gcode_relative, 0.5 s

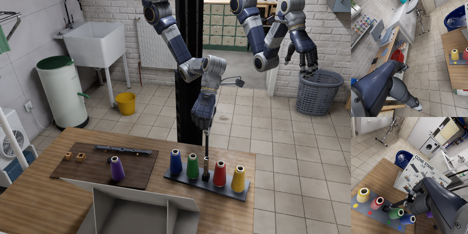R 600 -156 1143, 1 0 -100, 79 -62 1, 0, tips 15 35 124, 16 55 126, 7 45 63, -10 43 56, -22 42 51. L 514 234 1295, 0 0 -100, -100 0 0, 96, tips 15 12 123, 21 -106 124, 4 -106 125, -13 -107 122, -28 -104 102. Base. Camera 1337 -452 1756, -80 19 -57, 26 96 -4

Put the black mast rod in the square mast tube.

T1 G91 G1 X0.2 Y0.6 Z-9.3
